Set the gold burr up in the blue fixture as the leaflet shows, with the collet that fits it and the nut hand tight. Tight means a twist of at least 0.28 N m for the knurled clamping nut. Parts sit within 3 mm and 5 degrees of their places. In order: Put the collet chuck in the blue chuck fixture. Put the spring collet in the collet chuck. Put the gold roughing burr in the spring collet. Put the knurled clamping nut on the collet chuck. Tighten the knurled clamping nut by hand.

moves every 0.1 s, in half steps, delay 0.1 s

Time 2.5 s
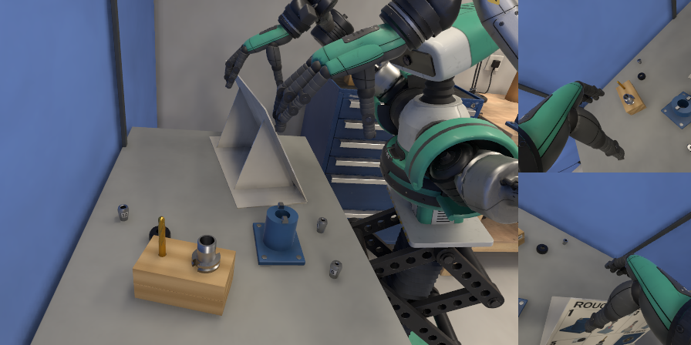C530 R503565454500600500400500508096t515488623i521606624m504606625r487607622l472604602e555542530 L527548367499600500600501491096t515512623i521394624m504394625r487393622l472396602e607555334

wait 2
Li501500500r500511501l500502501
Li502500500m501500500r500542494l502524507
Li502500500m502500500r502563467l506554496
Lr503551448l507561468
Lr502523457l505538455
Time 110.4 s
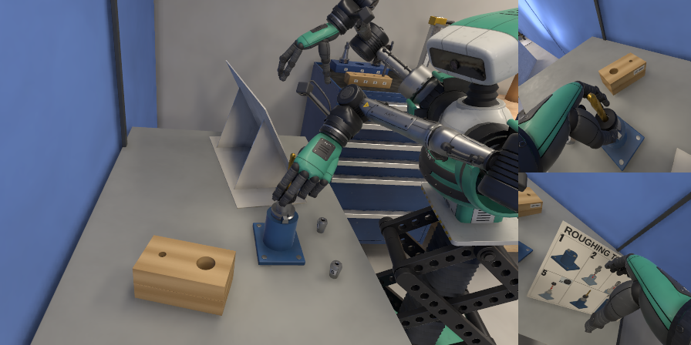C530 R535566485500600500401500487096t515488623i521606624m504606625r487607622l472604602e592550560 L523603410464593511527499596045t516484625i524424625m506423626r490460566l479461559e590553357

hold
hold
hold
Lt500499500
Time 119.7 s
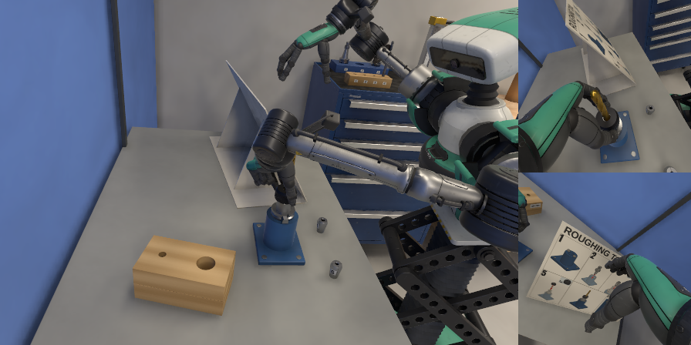C530 R535566485500600500401500487096t515488623i521606624m504606625r487607622l472604602e592550561 L523604411534593515544499410043t515484625i524427626m506425626r490457556l478459551e592566351

L502496500501430502500t500499500r500502506l501502505
Lt500498500i500498500r500502506l500501504
Lr500503504l500501503
Lr500501503l500500502
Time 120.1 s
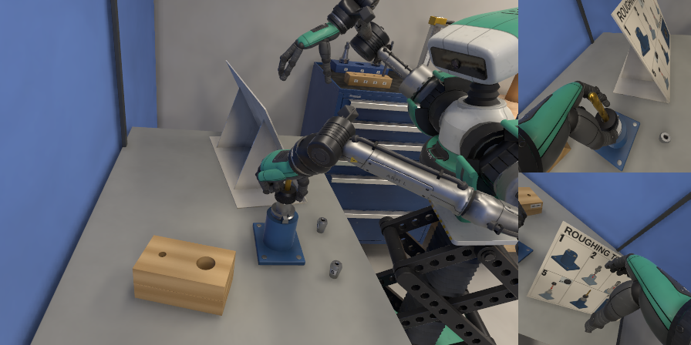C530 R535565485500600500401500487096t515488623i521606624m504606625r487607622l472604602e592550561 L523603411521593531583500444046t516484624i524424626m506423626r490459561l479460554e606570342

L500500500500500500500t499498500
Ll501500502
Lt499499500i500506500m500506500r500499503l501501503
L502500499500504500500
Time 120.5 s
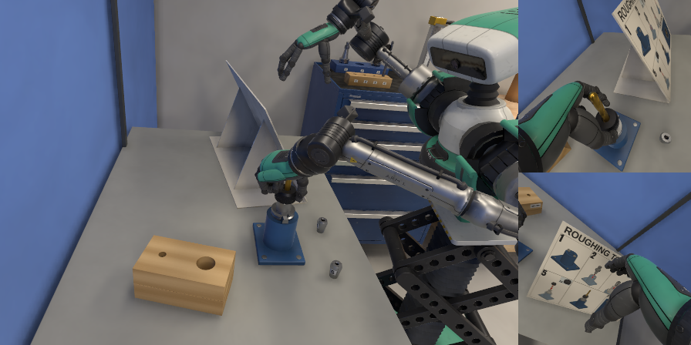C530 R535565485500600500401500487096t515488623i521606624m504606625r487607622l472604602e592550561 L523603411521593531583500444046t515484625i524424626m506423626r490460563l478460557e606570342

Li500506500m500506500l500500502
Li500506500m500506500
Li500506500m500501500
Lt500494499i499503499m500503498
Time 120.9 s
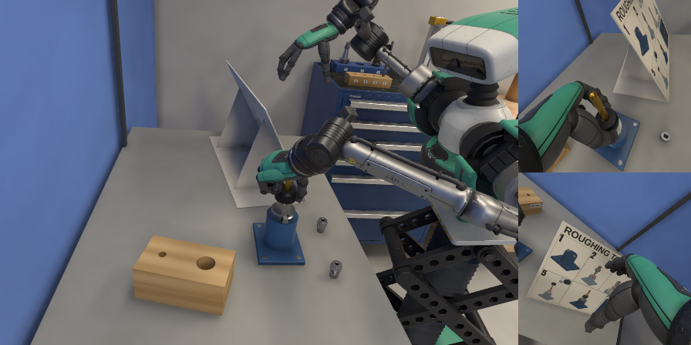C530 R535566485500600500401500487096t515488623i521606624m504606625r487607622l472604602e592550561 L523603411521593531582500442039t515484625i524432626m506429626r490459566l479461559e605570342

Lt501481496i499508497m500509496r500500498l500500498
Lt503470492i498513495m500515494r500500497
L502498499500502500500t503467491i498516495m499517494l501500497
L500498500500506500500i498517495m499518494r500500497e495492505
L500498500500510498500r500500497l501499498e492486506
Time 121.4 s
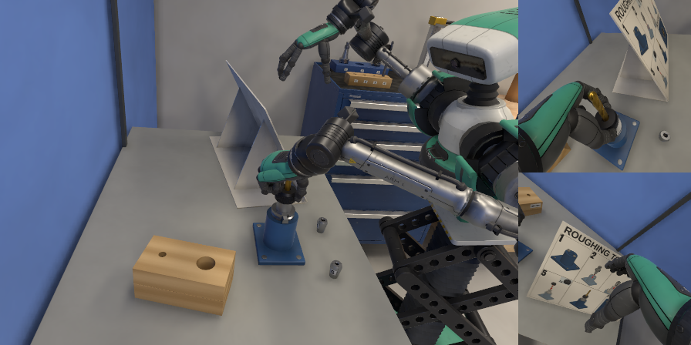C530 R535566485500600500401500487096t515488623i521606624m504606625r487607622l472604602e592550561 L524603411522593530581500441035t515481624i524432625m506429625r490459563l479461557e605570342

L500498500500512500500t503467490l500500498
L502498500500514500500r500500497l500500498
L502498500500516500500
L501498502500518500500t501467490m500516494r500500497l500499498
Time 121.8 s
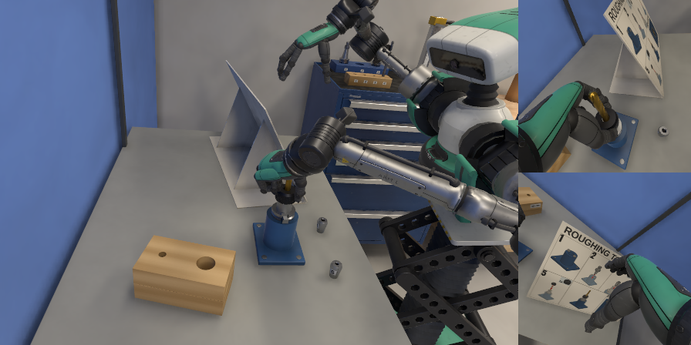C530 R535566485500600500401500487096t515488623i521606624m504606625r487607622l472604602e592550560 L524603411525593528575500434035t516481624i525433625m506430625r491460560l479461554e604568343

L501498502500520500500
L501498502500520500500
L501498502500520498500r499499498l500499498
L502498500500518498500
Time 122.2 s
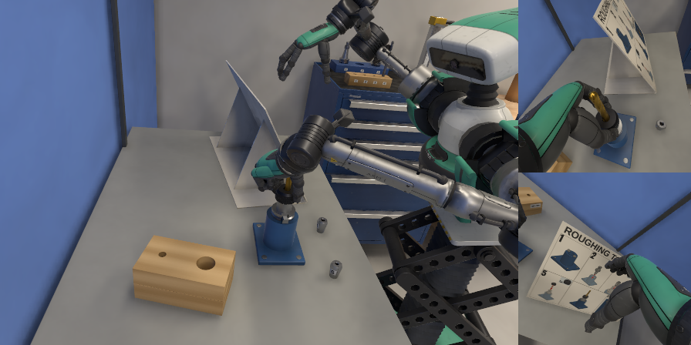C530 R535566484500600500401500487096t515488623i521606624m504606625r487607622l472604602e592550560 L524603411528593524565500424035t518482625i524433625m506431625r491460558l479460553e600567345

L502498500500512500500
L504498501500508500500t498466490r500498499
L504496501500508500500
L502498500500508500500
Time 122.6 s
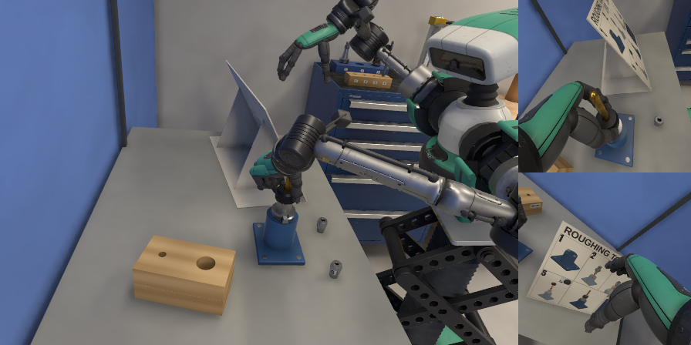C530 R535566485500600500401500487096t515488623i521606624m504606625r487607622l472604602e592550560 L524603411530593522559500420034t518482625i524433625m506431625r490458556l478459551e598567347

L502498500500508500500t496466489m500514495l500499500
L504496501500508500500
L502498500500508500500
L502498500500508498500
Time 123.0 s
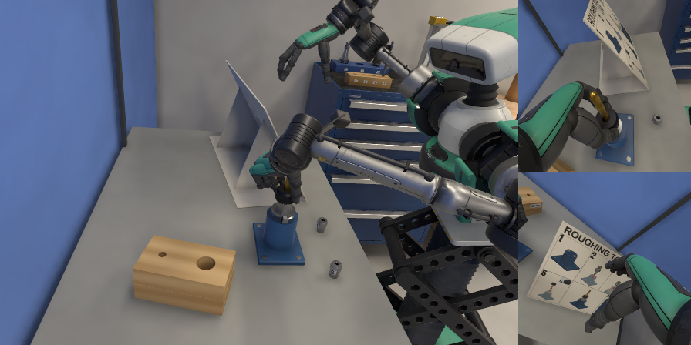C530 R535566485500600500401500487096t515488623i521606624m504606625r487607622l472604602e592550560 L524603411531593521555500417034t518481625i524433625m506431625r490457556l478458551e597567347

L502498500500508498500
L502498500500508500500
L502498500500508500500
L502498500500508500500t495466489i497515495
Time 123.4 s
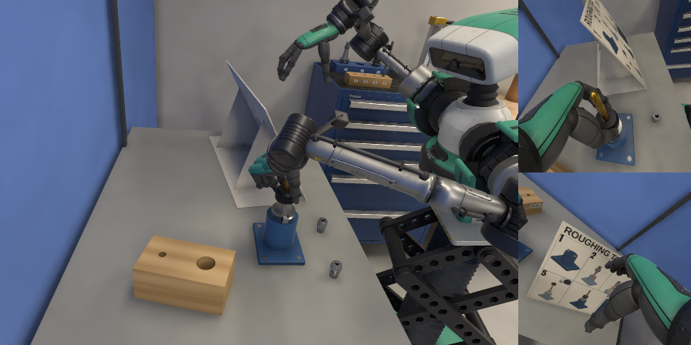C530 R535566485500600500401500487096t515488623i521606624m504606625r487607622l472604602e592550560 L524603411532593520552500415034t518481625i524433625m506431625r490457556l478458551e595567348

L502498500500508500500
L502498500500508500500
L502498500500510500500
L502498500500510500500t494467489
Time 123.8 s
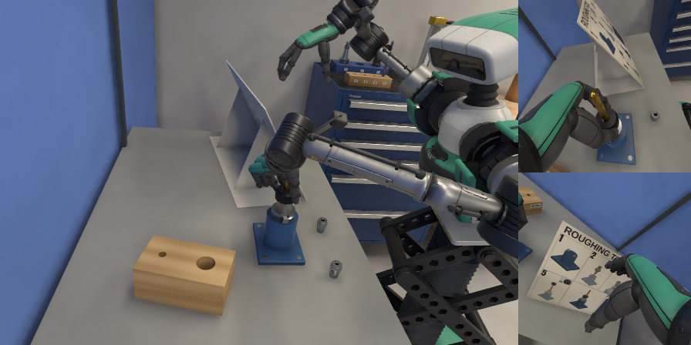C530 R535566485500600500401500487096t515488623i521606624m504606625r487607622l472604602e592550560 L524603411533593518548500412035t518481625i523433625m506431625r490457556l478458551e594567349

L502498500500508500500
L502498500500508500500
L502498500500508500500t493466489m500514496
L502498500500500500500
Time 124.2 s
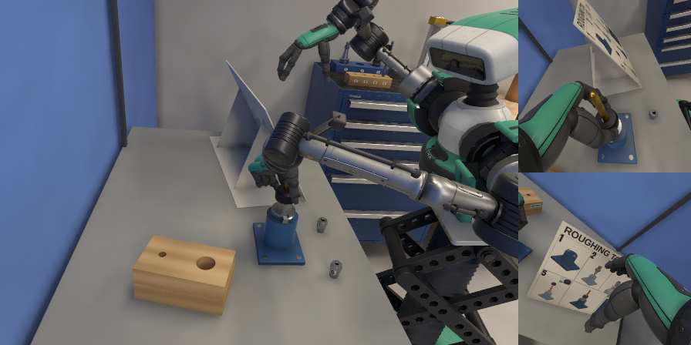C530 R535566485500600500401500487096t515488623i521606624m504606625r487607622l472604602e592550560 L524603411534593517544501410035t518481625i523433625m506431625r490457556l478458551e593566350

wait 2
L500500500t493467489i499515496
hold
Lt495468490i499514496m500513495
L500498500t495484497i499507498m500507498
Lt500501500i499500500m500501500
Li499499500m500499500
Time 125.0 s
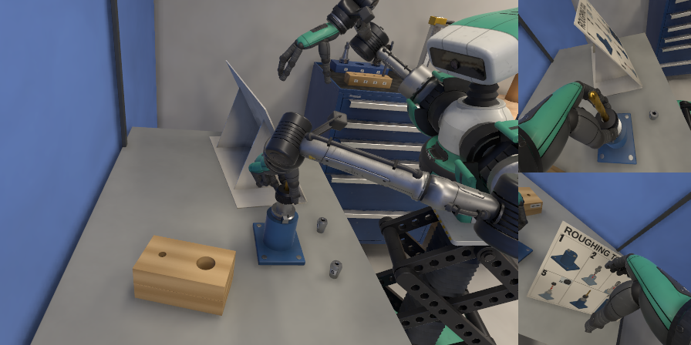C530 R535566485500600500401500487096t515488623i521606624m504606625r487607622l472604602e592550560 L524603411533593518545501411035t517482625i524433625m506431625r490457556l478458551e593567350

Lt500501500i500498500m500498500
Lt499501500i500498500m500498500
Lt499502500i500497500m500497500
L493492494t498506499i500491500m500491500r500501502l500500502
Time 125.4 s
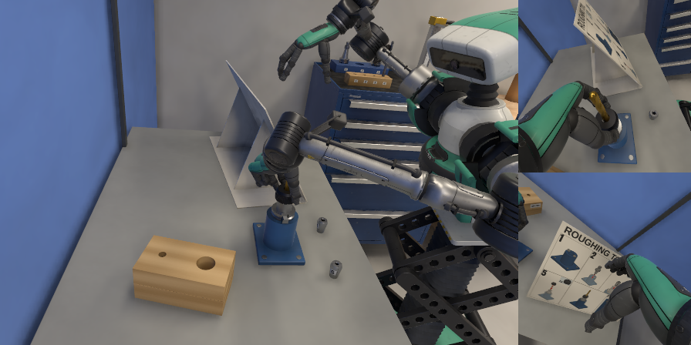C530 R535566485500600500401500487096t515488623i521606624m504606625r487607622l472604602e592550560 L524603411533593517545501411041t517485625i523430625m506428625r490457556l478458551e593567350

L479484486t498509499i500486500m500487500r500502506l501502505
L465474467t499506500i501488500r500501504l501504505
L456464446t499503500r500501503l501502505
L456460427t499500500r500502504l500500503
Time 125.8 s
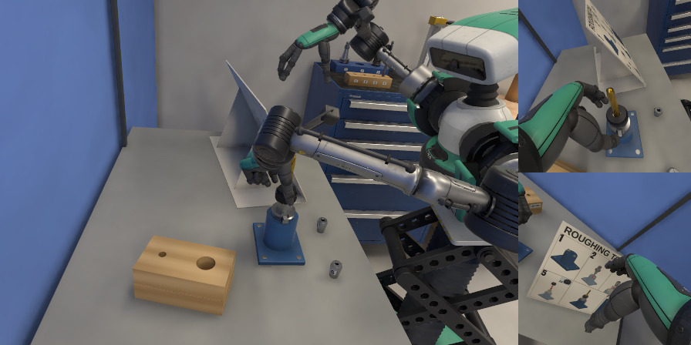C530 R535566485500600500401500487096t515488623i521606624m504606625r487607622l472604602e592550560 L518599405534593517545501410062t516492624i524416625m506416625r490459561l479461556e590566352

L465464415l500500503e473488526
L475468409r500501503e477486525
L484468407r500500502e477486527
L491476421
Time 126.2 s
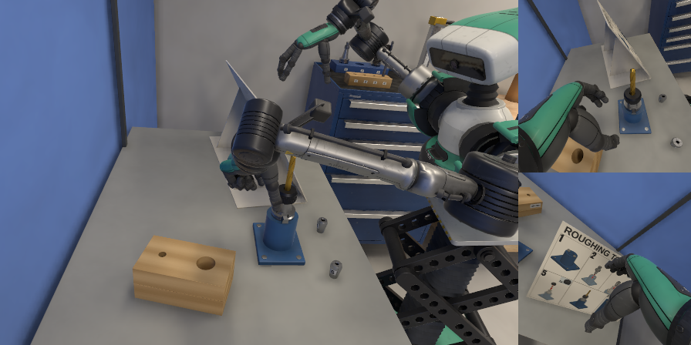C530 R535565485500600500401500487096t515488623i521606624m504606625r487607622l472604602e592550560 L511591387533593518545501411062t515492624i524415625m506415625r490461565l478461559e585563358

L496484443r500499501
L500492467
L501496488
hold
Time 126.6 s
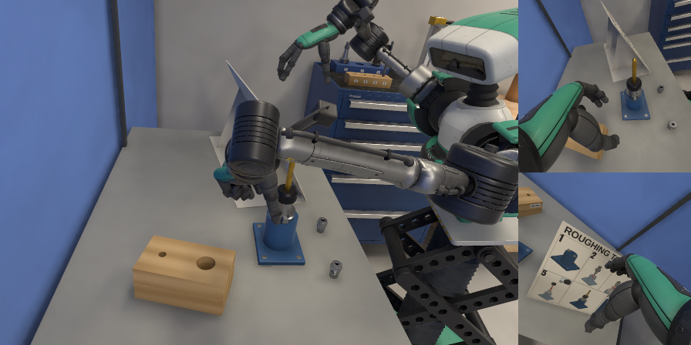C530 R535566485500600500401500487096t515488623i521606624m504606625r487607622l472604602e592550560 L510588376533593518545501411062t515492624i524415625m506415625r490460566l478461559e581562362

hold
hold
hold
hold
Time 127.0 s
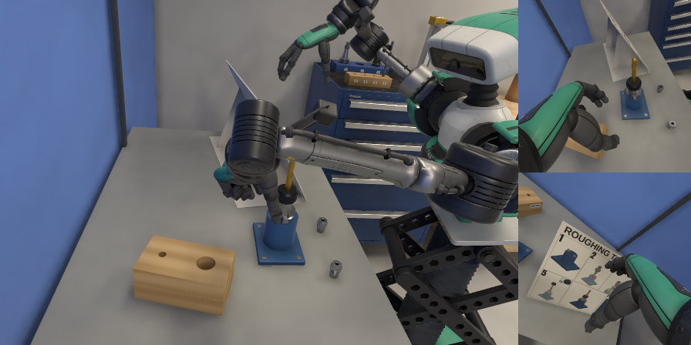C530 R535566485500600500401500487096t515488623i521606624m504606625r487607622l472604602e592550560 L511588376533593517544501410062t515492624i524415625m506415625r490460566l478461559e581562362

hold
hold
hold
hold
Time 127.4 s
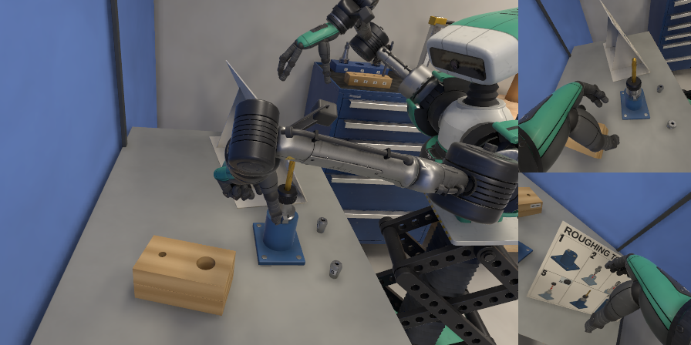C530 R535566485500600500401500487096t515488623i521606624m504606625r487607622l472604602e592550560 L511588376533593517544501410062t515492624i524415625m506415625r490460566l478461559e581562362

done
